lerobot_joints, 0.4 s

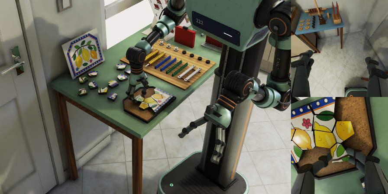R joints -35 27 115 27 -76 15, 230 -315 28, 1 9 -100, 100 -8 0, 35, tips 0 -26 146, 12 24 146, -12 28 147. L joints -11 6 140 3 -83 89, 470 249 299, 71 1 -70, -6 -100 -8, 126, tips 0 75 145, 12 -74 147, -12 -74 147. Torso joints 859. Base. Camera 1134 708 1130, -53 -57 -63, -74 67 2
{"right_j1.pos": -35.4, "right_j2.pos": 26.9, "right_j3.pos": 114.8, "right_j4.pos": 27.3, "right_j5.pos": -75.9, "right_j6.pos": 14.7, "right_grip.pos": 28, "right_thumb_x.pos": 0.0, "right_thumb_y.pos": -26.4, "right_thumb_z.pos": 145.6, "right_index_x.pos": 11.5, "right_index_y.pos": 23.9, "right_index_z.pos": 146.5, "right_middle_x.pos": -11.5, "right_middle_y.pos": 27.8, "right_middle_z.pos": 146.6, "left_j1.pos": -11.1, "left_j2.pos": 6.0, "left_j3.pos": 139.9, "left_j4.pos": 2.9, "left_j5.pos": -83.2, "left_j6.pos": 89.0, "left_grip.pos": 100, "left_thumb_x.pos": 0.0, "left_thumb_y.pos": 75.1, "left_thumb_z.pos": 145.4, "left_index_x.pos": 11.5, "left_index_y.pos": -74.1, "left_index_z.pos": 146.5, "left_middle_x.pos": -11.5, "left_middle_y.pos": -74.1, "left_middle_z.pos": 146.5, "t1.pos": 859.2, "forward.pos": 0.0, "left.pos": 0.0, "turn_left.pos": 0.0}

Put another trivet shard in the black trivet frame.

{"right_j1.pos": -35.3, "right_j2.pos": 26.3, "right_j3.pos": 114.7, "right_j4.pos": 26.8, "right_j5.pos": -75.9, "right_j6.pos": 14.4, "right_grip.pos": 28, "right_thumb_x.pos": 0.0, "right_thumb_y.pos": -28.0, "right_thumb_z.pos": 145.6, "right_index_x.pos": 11.5, "right_index_y.pos": 24.4, "right_index_z.pos": 146.5, "right_middle_x.pos": -11.5, "right_middle_y.pos": 28.4, "right_middle_z.pos": 146.6, "left_j1.pos": -11.1, "left_j2.pos": 6.0, "left_j3.pos": 139.9, "left_j4.pos": 2.9, "left_j5.pos": -83.2, "left_j6.pos": 89.1, "left_grip.pos": 100, "left_thumb_x.pos": 0.0, "left_thumb_y.pos": 75.2, "left_thumb_z.pos": 145.4, "left_index_x.pos": 11.5, "left_index_y.pos": -74.1, "left_index_z.pos": 146.5, "left_middle_x.pos": -11.5, "left_middle_y.pos": -74.1, "left_middle_z.pos": 146.5, "t1.pos": 859.2, "forward.pos": 0.0, "left.pos": 0.0, "turn_left.pos": 0.0}
